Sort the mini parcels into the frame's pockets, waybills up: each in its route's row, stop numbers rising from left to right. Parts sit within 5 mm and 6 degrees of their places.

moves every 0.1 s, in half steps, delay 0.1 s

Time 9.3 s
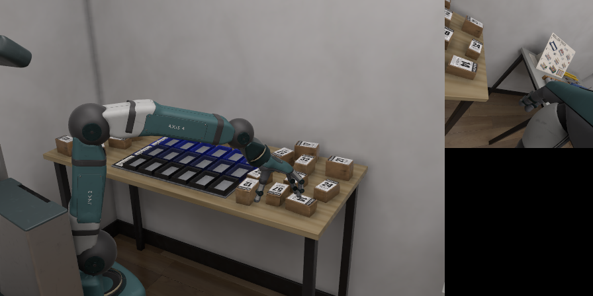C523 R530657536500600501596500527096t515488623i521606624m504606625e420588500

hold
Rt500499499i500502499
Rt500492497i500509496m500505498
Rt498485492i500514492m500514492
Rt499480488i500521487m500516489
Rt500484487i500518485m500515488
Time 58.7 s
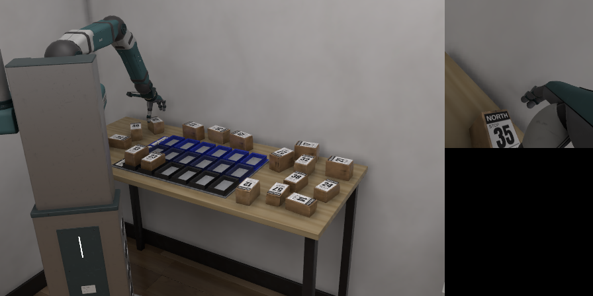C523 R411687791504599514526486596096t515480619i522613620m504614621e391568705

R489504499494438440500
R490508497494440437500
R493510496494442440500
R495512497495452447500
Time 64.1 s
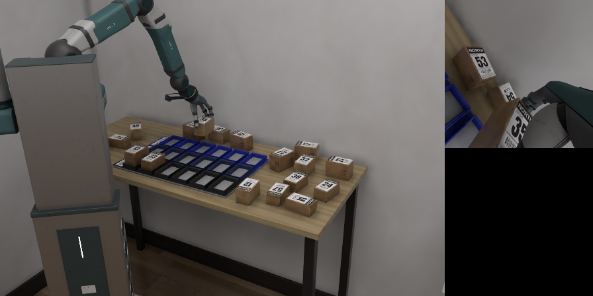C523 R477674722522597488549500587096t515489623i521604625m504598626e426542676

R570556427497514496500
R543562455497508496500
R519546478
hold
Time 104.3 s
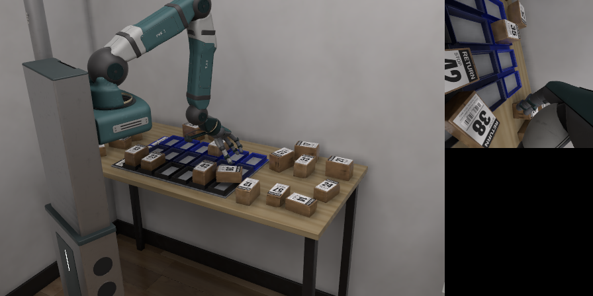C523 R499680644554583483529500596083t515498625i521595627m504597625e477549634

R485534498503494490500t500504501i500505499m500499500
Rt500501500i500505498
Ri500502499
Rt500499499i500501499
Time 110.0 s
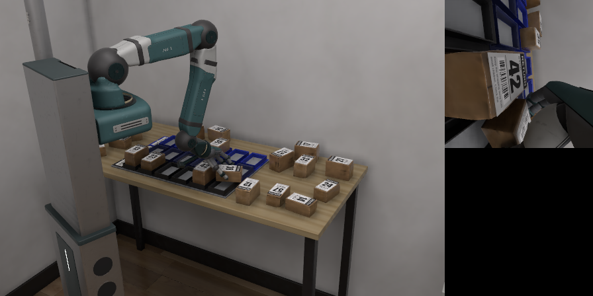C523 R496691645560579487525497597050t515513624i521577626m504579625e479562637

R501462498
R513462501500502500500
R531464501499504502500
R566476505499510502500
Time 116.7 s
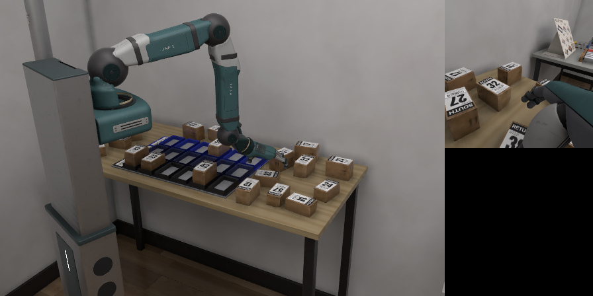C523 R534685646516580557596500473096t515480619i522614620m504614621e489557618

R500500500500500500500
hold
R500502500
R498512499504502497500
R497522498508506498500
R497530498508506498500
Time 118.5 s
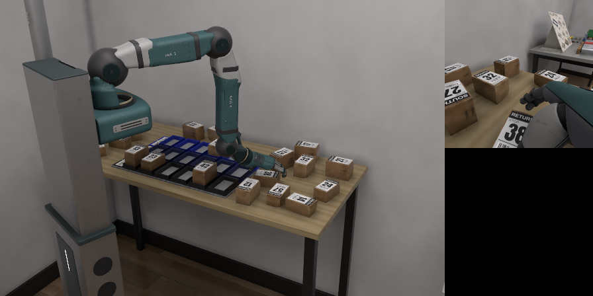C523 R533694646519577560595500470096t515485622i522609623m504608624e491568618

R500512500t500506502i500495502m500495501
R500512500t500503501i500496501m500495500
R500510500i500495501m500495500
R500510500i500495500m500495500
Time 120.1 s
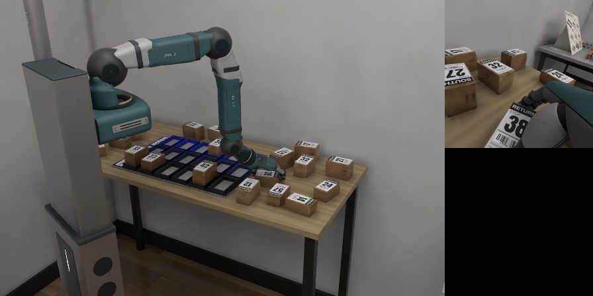C523 R534698645507589545599499486092t519493625i520601625m505600626e490565618

R498506512458454502500t492516502i501488502
R496506511462452499500
R496506511463452498500
R495506509464452494500
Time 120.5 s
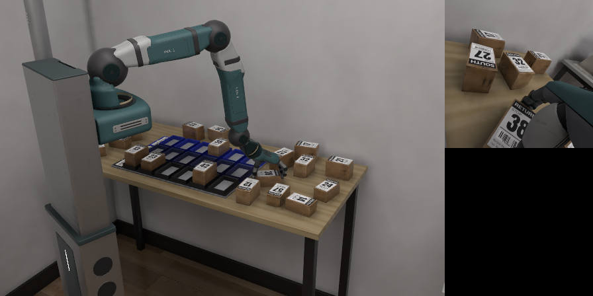C523 R534698646498598519599499517092t515494624i520601625m505600626e489562620

R495508509466450491500
R493508508467452489500t500515503
R492506507472456489500
R494500503482472492500
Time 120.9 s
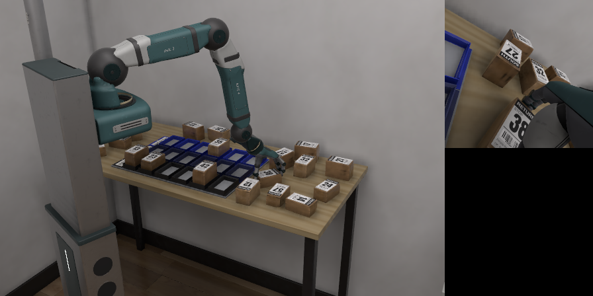C523 R534698647503600497588499548093t514493624i520601625m505600626e488561622

R495490502
R495466502497496501500
R490436501
R468406505500496500500
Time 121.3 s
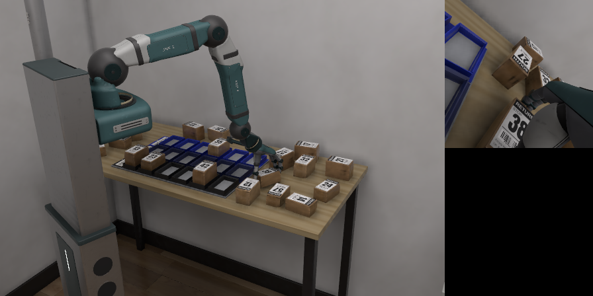C523 R532694647506599491583500556093t514492624i521601625m505600626e486554622

R439394512502494501500t501517503m499494500
R405412518501490503500
R382440524501486503500
R366470527501482503500
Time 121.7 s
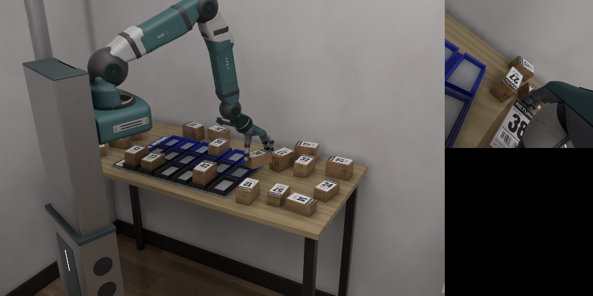C523 R518675649506600493580500560093t514492624i521601625m505600626e476535624

R361488528503480504500
R358498529503478504500t502517503i500487503m499494500
R356500530503476504500
R356506530503472504500
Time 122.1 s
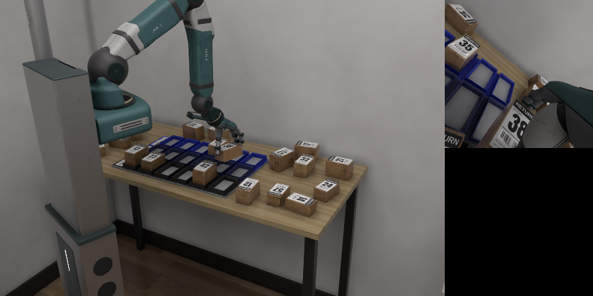C523 R490672654505600495570500571093t515492624i522601625m504600625e466531634

R358514529503470504500
R365534528503470504500
R380554527503472504500
R421568518503482504500
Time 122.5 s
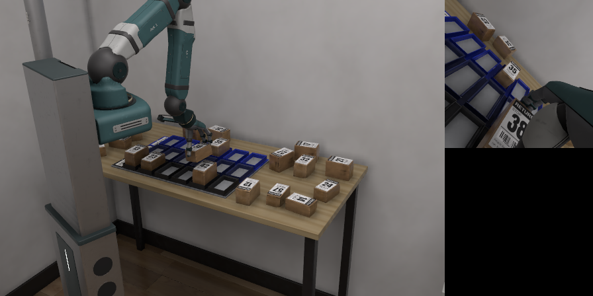C523 R463677659505600498554500584093t515492624i522601625m504600625e456539649

R463568509501492503500
R487544502
R495516502
hold
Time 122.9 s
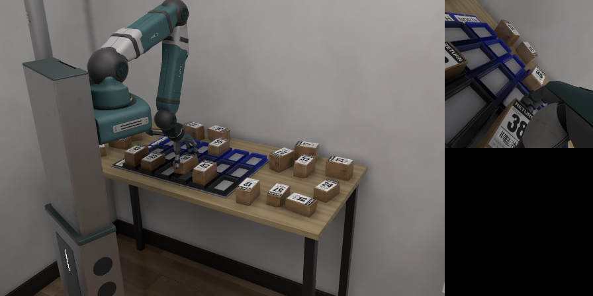C523 R456688661503600498549500587093t515492624i522601625m504600625e455550654

hold
R501516498
R504530497
R503538499
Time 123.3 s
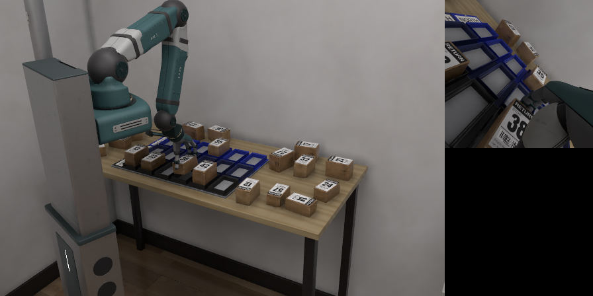C523 R455690661503600498549500587093t515492624i522601625m504600625e456553655

R502534501
R503522499
R504510497500502500500t500512502i500490502m500496500
Rt500504501i500497501m500499500
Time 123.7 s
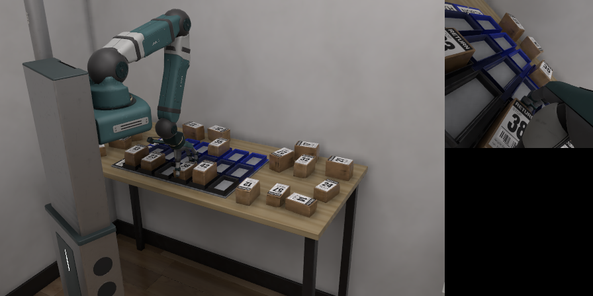C523 R456695661503600498549500587093t515492624i521601625m504600625e457558656

R501502498t500499500i500501500m500501500
R501500498t500497499i500503499m500503500
Rt500496499i501504499m500505500
hold
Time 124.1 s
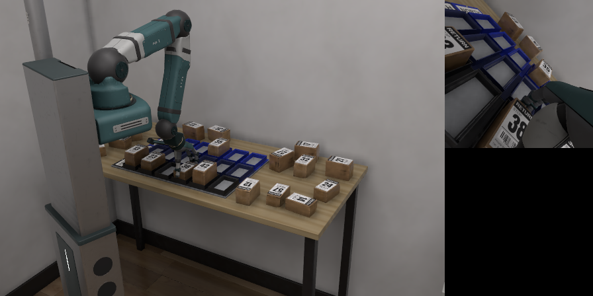C523 R456696661503600499550500587096t515489623i521604624m504602625e457558656

R500498500t500499500
Rm500501500
hold
R501496498m500502500
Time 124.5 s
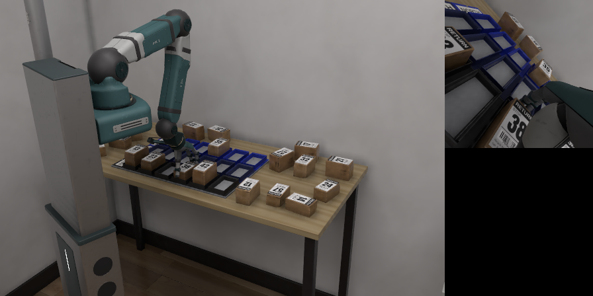C523 R456695661503600498550500587096t515487623i522607624m504605625e457558656

R507474499
R520448502499502497500t500496498i499505497m500507497
R555438503498506495500t500491496i499507496m500507496
R594446504498510492500t500492496i500507496
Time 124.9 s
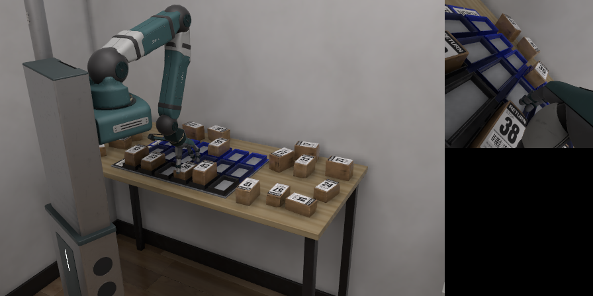C523 R459689661504600498551500586096t515486622i521608623m504610624e458548652

R622464503495512488500t500496497i500507496
R632480505495510488500m500501499
R635492504493508487500i500505497
R635496504493506487500
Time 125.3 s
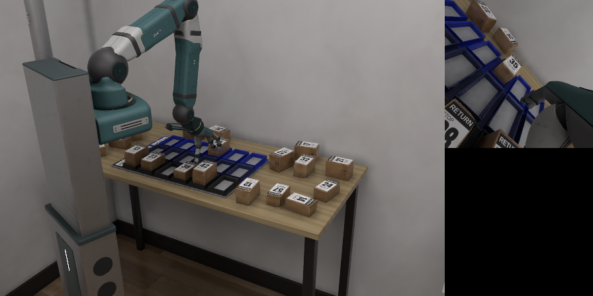C523 R484682662512599494557498582096t515480619i521612622m504614621e467542641

R636498502492504486500t501500500
R636500502492502486500t500499500
R633500503492500486500t499500500
R633500503492500486500t499500500
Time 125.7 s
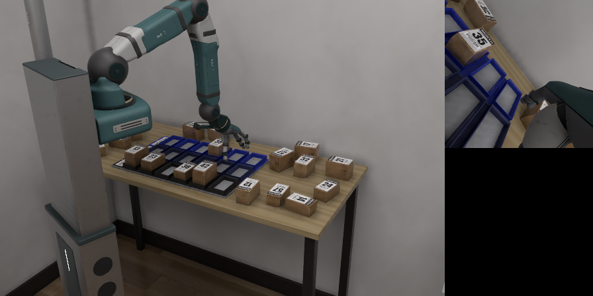C523 R512682663520597488559498581096t516480619i521612622m504614621e475545633

R633500503491498488500
R633500503491498488500
R635502504491496488500
R632504505491496488500
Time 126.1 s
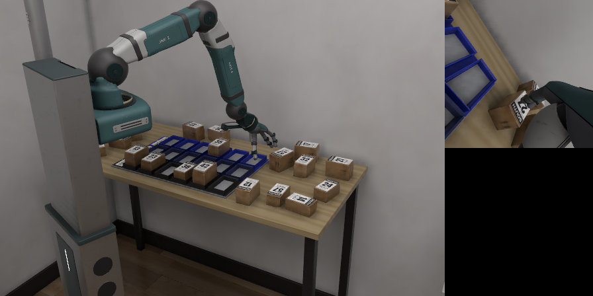C523 R539682664528594482557498582096t515480619i521612622m504614621e482552628

R632510505491494488500
R623518504491494488500
R594530504494496490500
R560536503497496494500
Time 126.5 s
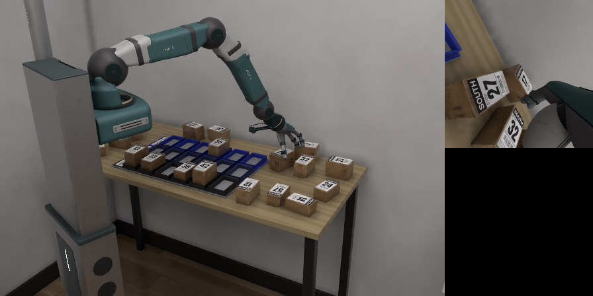C523 R566685665535591477554500584096t515480619i521612622m504614621e487568625

R528526504
R508510502499498497500
hold
hold
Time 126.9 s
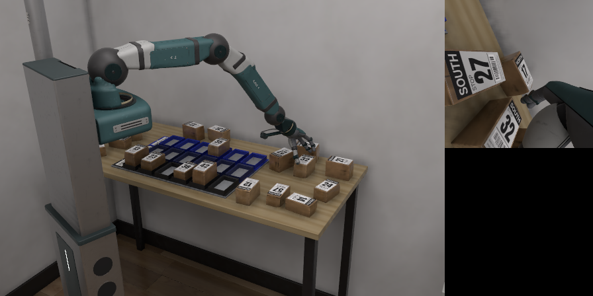C523 R571689665537590476553501585096t515480619i521612622m504614621e488573625

hold
hold
R499502502
R500508500
R500512500t500505503i500490504m500495503
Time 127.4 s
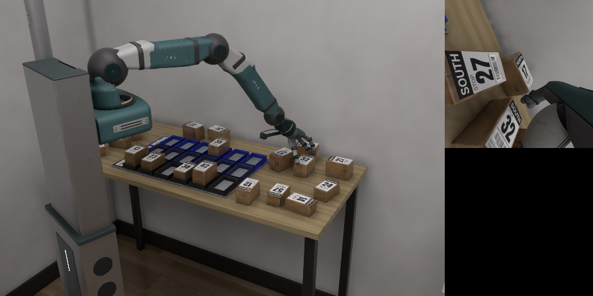C523 R571689665538589476553500585096t515480619i521612622m504614621e488574625

R500512500
R501510503t500505503m500495503
R499510502502502501500t500504502m500495502
R498514499t500504502i500501500m500495501
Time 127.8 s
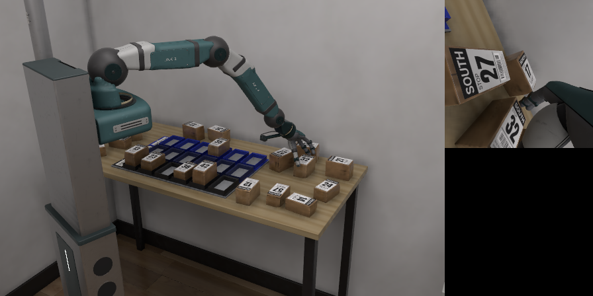C523 R571691666538590476553500585096t515485622i521603625m504608624e488576625

R500512500500500500500t500505502m500495501
R500512500t500505502m500494501
R500514500t501500500m500495500
R501514498t501500500m500496500
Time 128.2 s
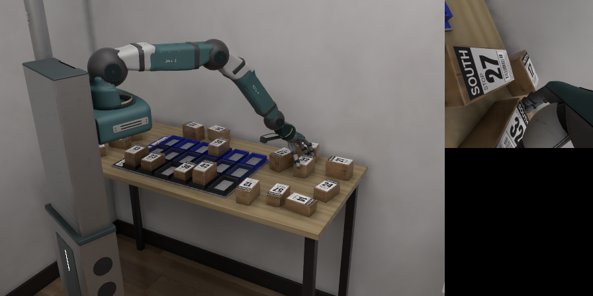C523 R571693666537590477553500585096t514488623i520604625m504601626e488579625

Rm500496499
Rm500495500
Rm500499500
Rt501510503i501496501m500499500
Rt501516504i500492502m500497500
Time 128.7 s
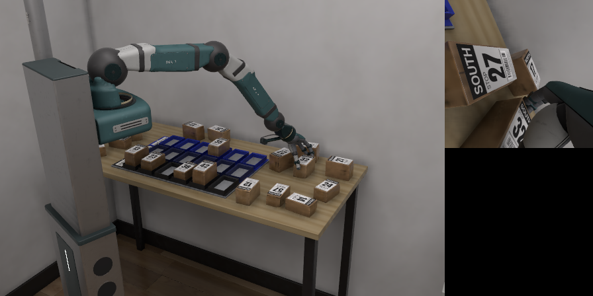C523 R572694666537590477553500585096t514487623i520605625m504598625e488579625

Rt501520504i500488503m500494500
R499506497505508507500t501519504
R504510497514526519500
R506510497523540529500i500490503
R508508493528548532500t504519505
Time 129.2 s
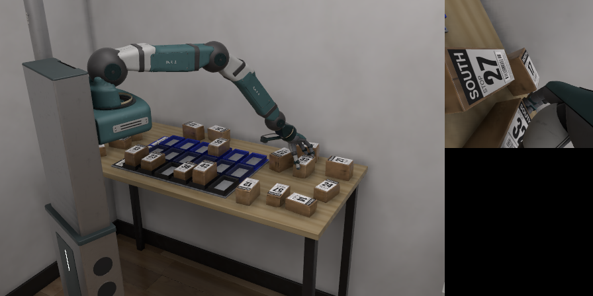C523 R572695666528594479562499578096t511488622i521603625m504596625e488581624

R509508491529552530500
R508508490533556527500t507519505i499492502
R504508493534554521500
R504508493534554517500t508520505
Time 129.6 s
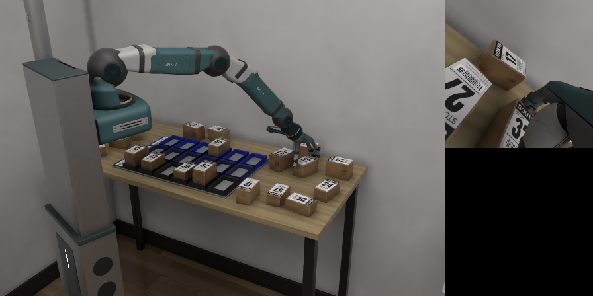C523 R572695666503600495586500550096t511487622i521602625m504597625e489583622

R503504495528542511500
R502498497
R499478497
R501452498
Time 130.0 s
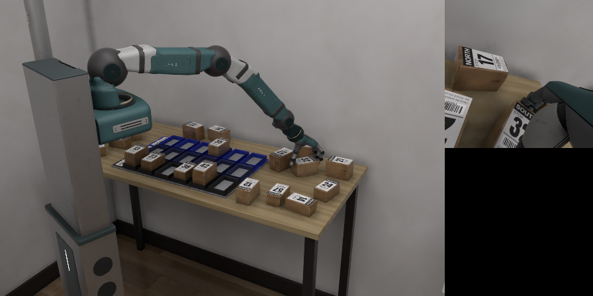C523 R572694666497599510596500530096t517488623i521602625m504597625e489580622

R490422501t499518504i499491502
R472400505500498500500
R440406513497492501500
R403436522497486501500
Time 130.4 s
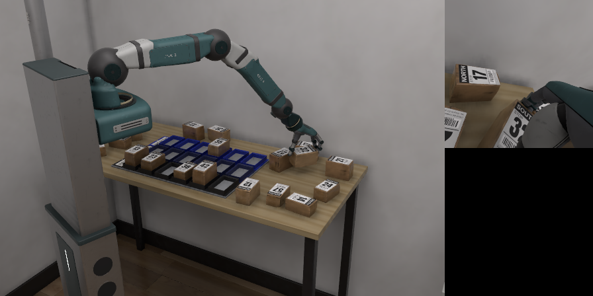C523 R569678666498599510595499530096t516487623i520602625m504596625e487560622

R377466528496482500500
R367484529496480500500t499519504i500492502
R364494530496478500500
R363500532496476500500
